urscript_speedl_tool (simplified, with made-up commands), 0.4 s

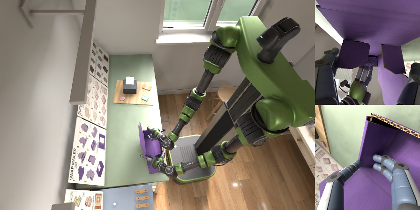R 18 1324 557, -45 80 40, 44 58 -68, 26, tips 0 -22 146, 12 21 147, -12 21 147. L 68 1346 411, -13 58 80, -99 1 -17, 126, tips 0 103 127, 12 -72 147, -12 -73 147. Base. Camera 1387, 5 85 52, 100 -6 0

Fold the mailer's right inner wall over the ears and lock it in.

right: speedl(in_tool([0.000, 0.000, 0.000, 0.00, 0.00, 0.00]), a=5)
right: rq_move(233)
right: set_thumb([0.000, -0.003, -0.001])
right: set_index([0.000, 0.000, 0.000])
right: set_middle([0.000, 0.000, 0.000])
left: speedl(in_tool([0.000, 0.000, 0.000, 0.00, 0.00, 0.00]), a=5)
left: rq_move(0)
left: set_thumb([0.000, 0.000, 0.000])
left: set_index([0.000, 0.000, 0.000])
left: set_middle([0.000, -0.003, -0.002])
set_base([0.000, 0.000, 0.000])
